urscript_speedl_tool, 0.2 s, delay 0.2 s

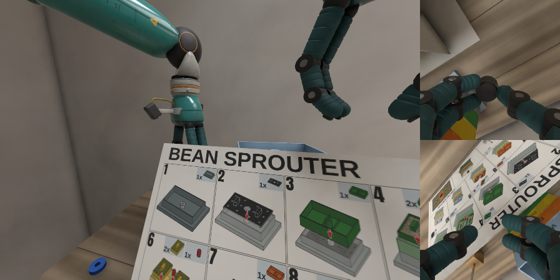R 139 -9 128, 1 100 0, -54 0 84, 25, tips 0 -22 145, 12 20 146, -12 20 146. L -50 115 301, 1 100 -1, -65 2 76, 15, tips 0 15 145, 12 -17 146, -12 -16 146. Base. Camera 313, 0 20 98, 100 0 0

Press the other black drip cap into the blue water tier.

speedl(in_tool([0.000, 0.000, 0.000, 0.00, 0.00, 0.00]), a=5) # right
rq_move(206) # right
set_thumb([0.000, 0.000, 0.000]) # right
set_index([0.000, 0.000, 0.000]) # right
set_middle([0.000, 0.000, 0.000]) # right
speedl(in_tool([-0.162, -0.066, -0.141, 0.02, 0.02, 0.49]), a=5) # left
rq_move(254) # left
set_thumb([0.000, 0.000, 0.000]) # left
set_index([0.000, 0.000, 0.000]) # left
set_middle([0.000, 0.000, 0.000]) # left
set_base([0.000, 0.000, 0.00])
